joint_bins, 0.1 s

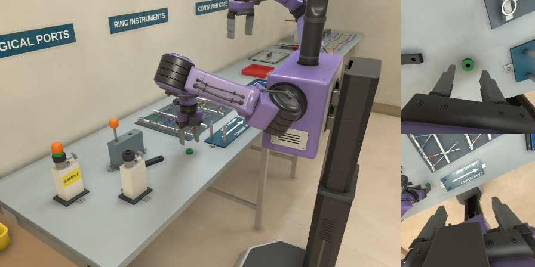R joints 155 48 69 104 84 140 -157, 358 -198 423, 0 0 -100, -34 -94 0, 94. L joints 117 28 54 111 -54 -73 -127, 438 84 60, 0 0 -100, -63 -78 0, 51. Torso joints 718. Base. Camera -119 1047 671, 41 -78 -47, -89 -46 0

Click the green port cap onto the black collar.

128 128 128 128 128 128 128 255 125 127 127 127 125 131 128 139 128 128 128 128
